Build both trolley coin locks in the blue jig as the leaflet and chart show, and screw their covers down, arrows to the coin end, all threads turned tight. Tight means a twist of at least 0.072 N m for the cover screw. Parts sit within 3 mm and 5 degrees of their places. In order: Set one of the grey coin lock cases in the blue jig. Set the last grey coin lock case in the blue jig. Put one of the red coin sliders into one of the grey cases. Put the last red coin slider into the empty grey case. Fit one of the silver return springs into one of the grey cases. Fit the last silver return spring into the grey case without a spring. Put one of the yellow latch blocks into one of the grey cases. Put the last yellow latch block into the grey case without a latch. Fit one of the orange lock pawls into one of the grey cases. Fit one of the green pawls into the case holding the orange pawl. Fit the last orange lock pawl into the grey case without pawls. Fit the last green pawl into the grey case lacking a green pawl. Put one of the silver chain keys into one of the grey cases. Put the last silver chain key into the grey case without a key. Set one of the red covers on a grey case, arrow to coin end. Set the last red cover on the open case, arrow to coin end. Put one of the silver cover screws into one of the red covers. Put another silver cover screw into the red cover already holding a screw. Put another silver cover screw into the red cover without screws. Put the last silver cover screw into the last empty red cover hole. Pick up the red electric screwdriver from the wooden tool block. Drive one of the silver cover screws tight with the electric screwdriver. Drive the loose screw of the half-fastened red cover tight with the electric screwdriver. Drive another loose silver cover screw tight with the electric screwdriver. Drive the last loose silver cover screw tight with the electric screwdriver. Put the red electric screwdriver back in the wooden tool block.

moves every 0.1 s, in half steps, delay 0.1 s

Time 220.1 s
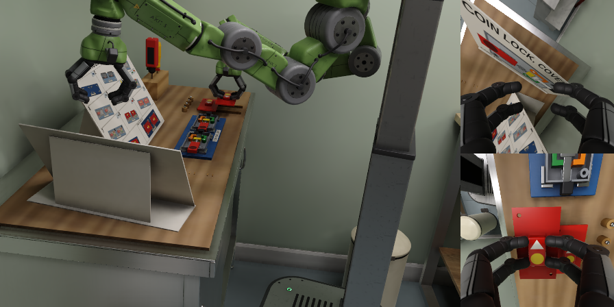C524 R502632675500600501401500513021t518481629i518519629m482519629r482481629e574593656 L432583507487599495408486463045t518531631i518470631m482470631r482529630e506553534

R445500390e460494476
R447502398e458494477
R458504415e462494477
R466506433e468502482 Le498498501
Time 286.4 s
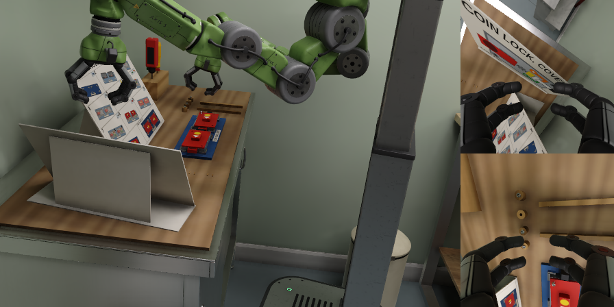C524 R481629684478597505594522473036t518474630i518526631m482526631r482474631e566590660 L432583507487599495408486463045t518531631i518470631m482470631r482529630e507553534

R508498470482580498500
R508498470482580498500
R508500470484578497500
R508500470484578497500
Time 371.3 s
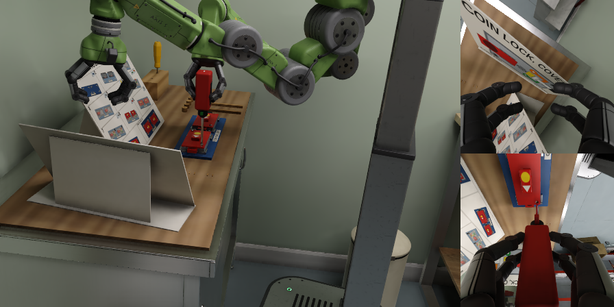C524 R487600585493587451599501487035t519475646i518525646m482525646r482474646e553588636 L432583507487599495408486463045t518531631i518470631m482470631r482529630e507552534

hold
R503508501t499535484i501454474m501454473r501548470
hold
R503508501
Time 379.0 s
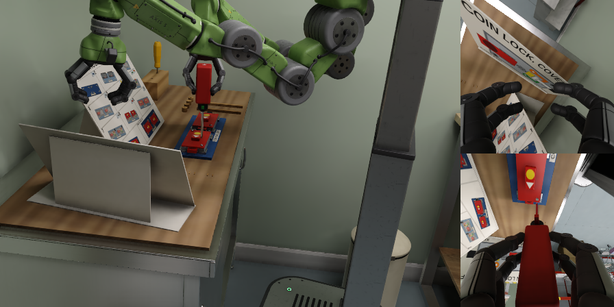C524 R486593586500587452600500500035t518475646i518525646m482525646r482475646e549579635 L432583507487599495408486463045t518531631i518470631m482470631r482529630e507552534

R472438559509524495500
R459454582509530495500
R455478594509534497500
R452492599509536497500
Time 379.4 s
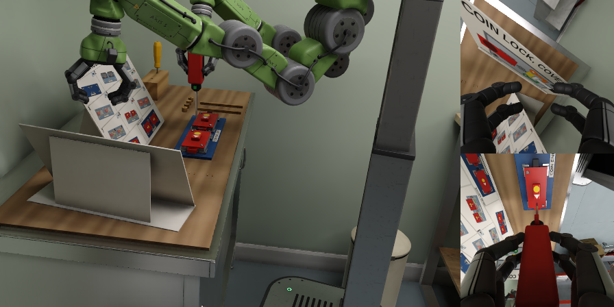C524 R478584600494590458598497480035t518475646i518525646m482525646r482475646e546569640 L432583507487599495408486463045t518531631i518470631m482470631r482529630e507552534

R452496599509538497500
R454498599509538497500
R456498598510540499500
R457498600509542501500
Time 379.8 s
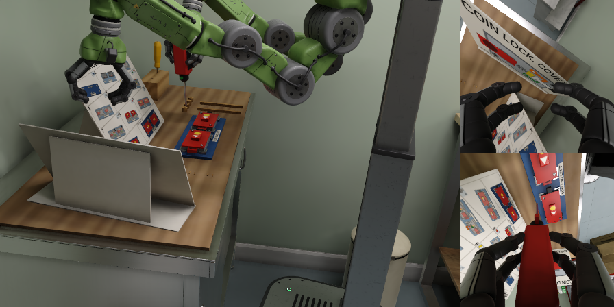C524 R467584621486593466589497455035t518475646i518525646m482525646r482475646e541567646 L432583507487599495408486463045t518531631i518470631m482470631r482529630e507552534

R457496602507542502500
R460498603507542502500
R460496603505544502500
R464498602503544503500
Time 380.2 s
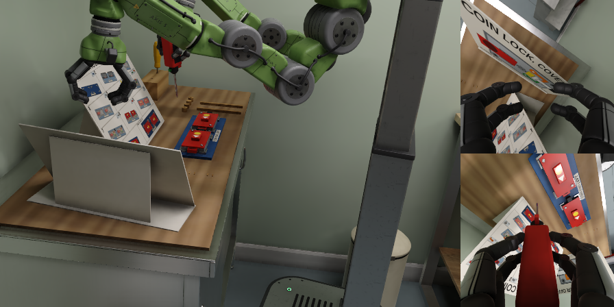C524 R457585642477594476571500430035t518475646i518525646m482525646r482475646e536568653 L432583507487599495408486463045t518531631i518470631m482470631r482529630e507552534

R464496602504542505500
R466496603504542505500
R469494604503542508500
R471496605501540508500
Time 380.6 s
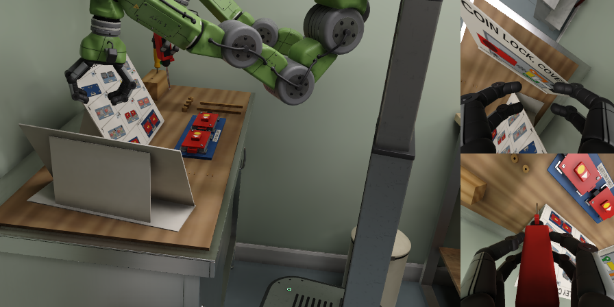C524 R449584663469594486547503412035t518475646i518525646m482525646r482475646e532569661 L432583507487599495408486463045t518531631i518470631m482470631r482529630e507552534

R471496605499538509500
R473496605500538511500
R474494607500538511500
R476494606498536511500
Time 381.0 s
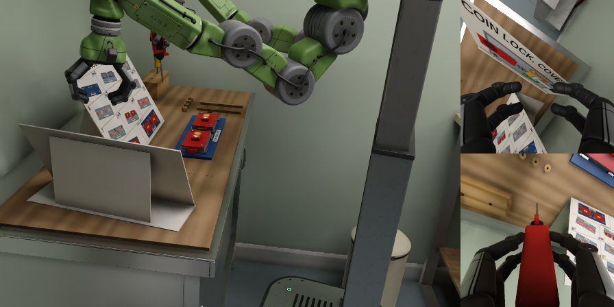C524 R442584685461592495522504402035t518475646i518525646m482525646r482475646e529569670 L432583507487599495408486463045t518531631i518470631m482470631r482529630e507552534

R476494606498532511500
R476498606498530511500
R475498604498528511500
R479504596497524510500
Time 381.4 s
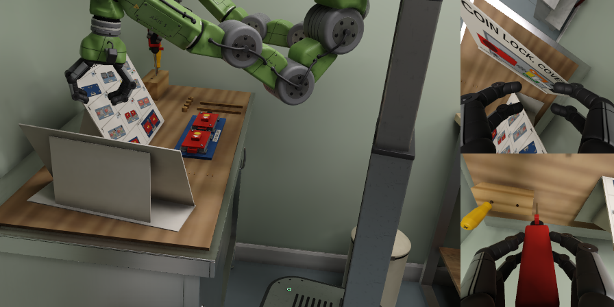C524 R436584704455589501502502400035t518475646i518525646m482525646r482475646e527567677 L432583507487599495408486463045t518531631i518470631m482470631r482529630e507552534

R482510582499520509500
R489520555498512507500
R496524525499506504500
R502516506
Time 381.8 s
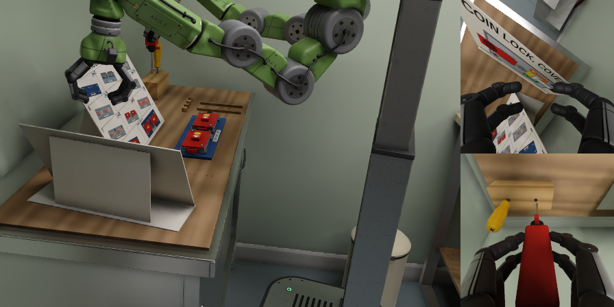C524 R432588719452587505490500400035t518475646i518525646m482525646r482475646e526564685 L432583507487599495408486463045t518531631i518470631m482470631r482529630e507552534

R504504499
hold
R504498499
hold
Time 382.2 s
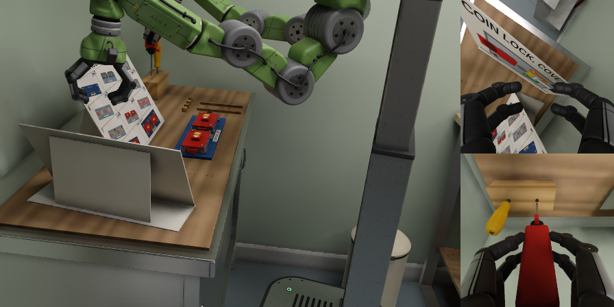C524 R432589719451587506490501401035t518475646i518525646m482525646r482475646e527565685 L432583507487599495408486463045t518531631i518470631m482470631r482529630e507552534

R504502501
R506504500
R506508498499500498500
R504506499
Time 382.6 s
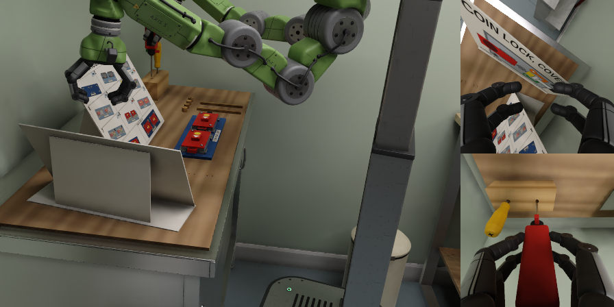C524 R432591719452587506490501401035t518475646i518525646m482525646r482475646e527566685 L432583507487599495408486463045t518531631i518470631m482470631r482529630e507552534

R504508499
R504508501
R504512501
R504516501
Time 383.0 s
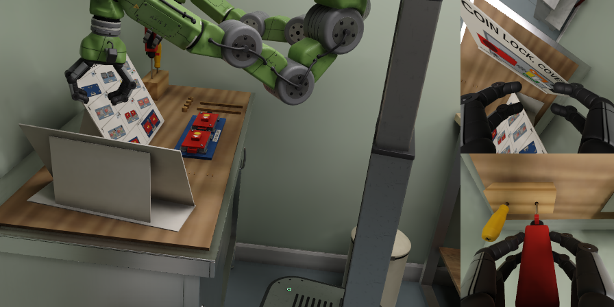C524 R432593719452588505490501401035t518475646i518525646m482525646r482475646e527567684 L432583507487599495408486463045t518531631i518470631m482470631r482529630e507552534

R506524500i499453474m499453473r499548469
R504528501
R504532501
R504532501
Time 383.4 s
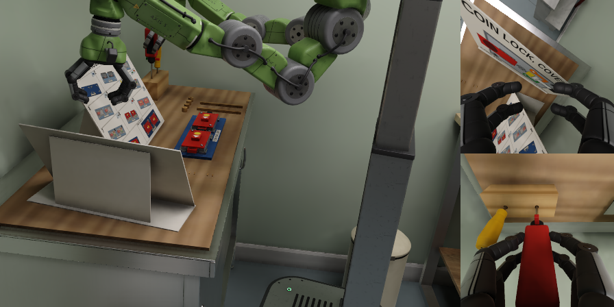C524 R432600719452588505490501401035t518475646i518525646m482525646r482475646e528571684 L432583507487599495408486463045t518531631i518470631m482470631r482529630e507552534

R504530501
R504526499
R506520500
R504512501
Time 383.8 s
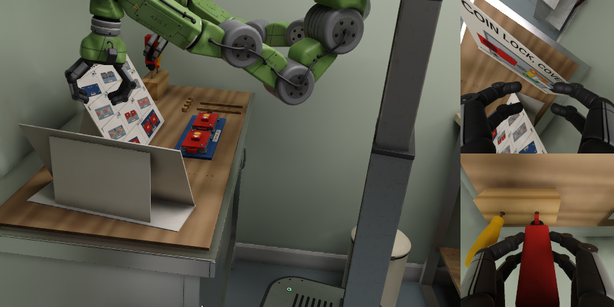C524 R432605719452588505490501401035t518475646i518525646m482525646r482475646e529573684 L432583507487599495408486463045t518531631i518470631m482470631r482529630e507552534

R504506501
R504502499i499453474m499453473r499548469
R504500499i499453474m499453473r499548469
Ri499453474m499453473r499548469
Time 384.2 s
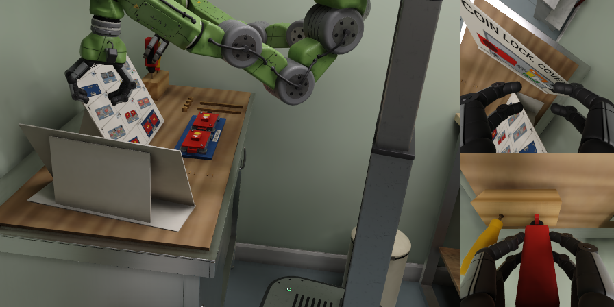C524 R432607719452588505490501401035t518475646i518525646m482525646r482475646e529575683 L432583507487599495408486463045t518531631i518470631m482470631r482529630e507552534

Ri499453474m499453473r499548469
Ri499453474m499453473r499548469
R504498501t501527489i499463483m499463482r499539480
Rt500510497i500486496m500486496r500515495
Rt500499500i500500501m500500501r500500501
Ri500501500m500501500r500499500
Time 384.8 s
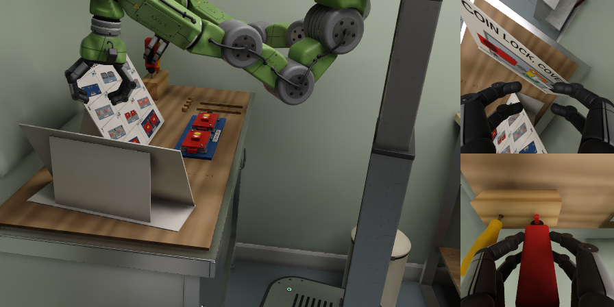C524 R432608719452588505490501401037t518474646i518527646m482527646r482473646e529575683 L432583507487599495408486463045t518531631i518470631m482470631r482529630e507552534

Rt500498500i500501500m500501500r500499500
R504498501t500498499i500501499m500501499r500499499
Rt500495500i500505500m500505500r500495500
Rt500492500i500509500m500508500r500491500
Rt500494500i500507500r500493500
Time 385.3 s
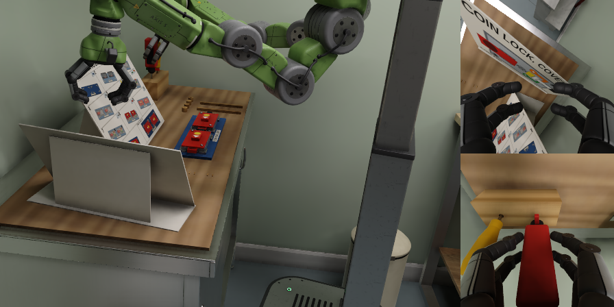C524 R432607719452588505490501401043t518470646i518529646m482529646r482471646e529575683 L432583507487599495408486463045t518531631i518470631m482470631r482529630e507552534

Rt500496500i500504500m500504500r500496500
R504498501
R508490499
R515478499
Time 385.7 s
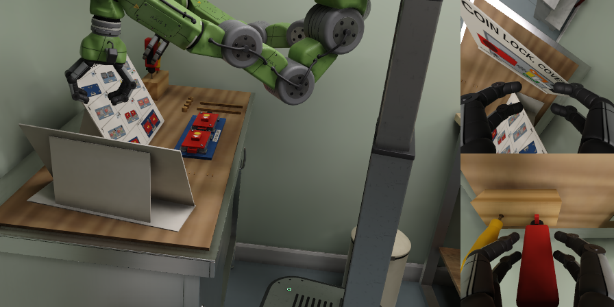C524 R432607719452588505490501401056t518464646i518536646m482535646r482464646e529575683 L432583507487599495408486463045t518531631i518470631m482470631r482529630e507552534

R521470499
R525464498
R528452496
R535440496
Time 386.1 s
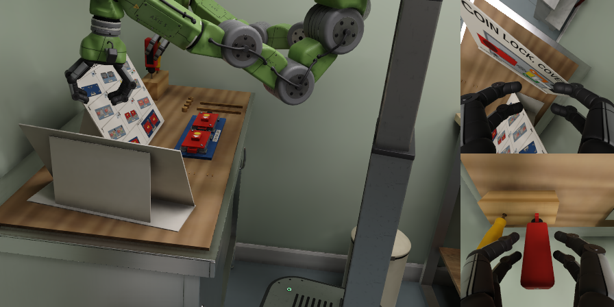C524 R436601719452587506490501401056t518464646i518536646m482535646r482464646e531575683 L432583507487599495408486463045t518531631i518470631m482470631r482529630e507552534

R539432497
R539436497
R534446499
R525462500
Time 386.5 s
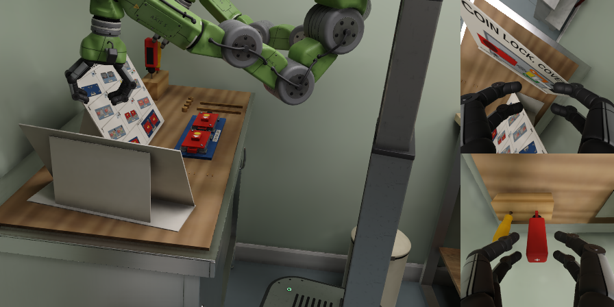C524 R443588718451587506490501401056t518464646i518536646m482535646r482464646e532573684 L432583507487599495408486463045t518531631i518470631m482470631r482529630e507552534

R513478500
hold
hold
R504498501
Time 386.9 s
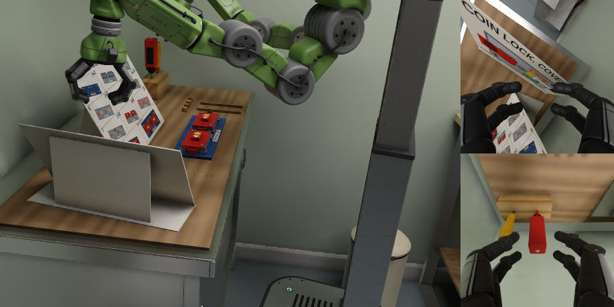C524 R445584718452587506490501401056t518464646i518536646m482535646r482464646e532572684 L432583507487599495408486463045t518531631i518470631m482470631r482529630e507552534

hold
hold
hold
hold
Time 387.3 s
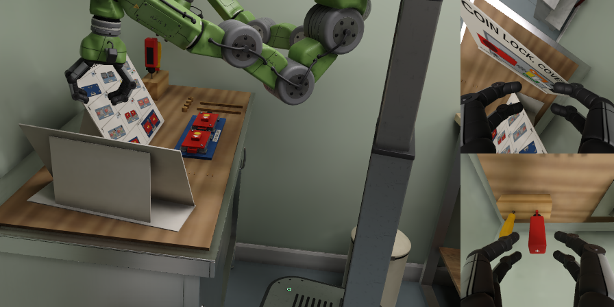C524 R445584718452588505490501401056t518464646i518536646m482535646r482464646e532572684 L432583507487599495408486463045t518531631i518470631m482470631r482529630e507552534

hold
hold
hold
hold
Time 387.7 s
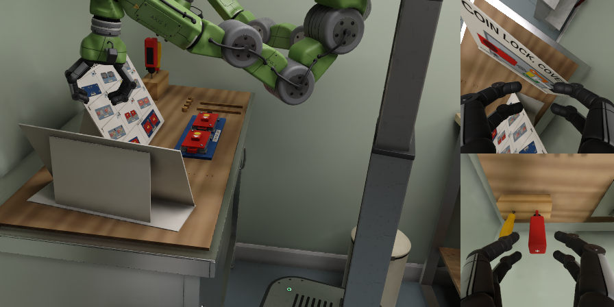C524 R445584718452588505490501401056t518464646i518536646m482535646r482464646e532572684 L432583507487599495408486463045t518531631i518470631m482470631r482529630e507552534

hold
hold
hold
hold
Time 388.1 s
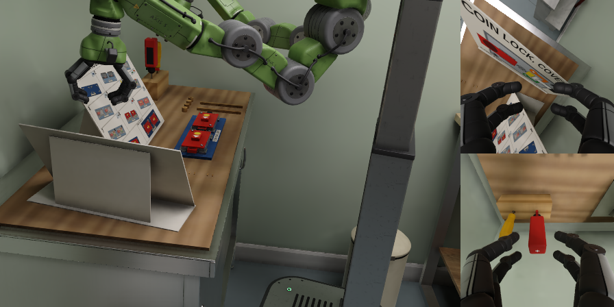C524 R445584718452588505490501401056t518464646i518536646m482535646r482464646e532572684 L432583507487599495408486463045t518531631i518470631m482470631r482529630e507552534

done
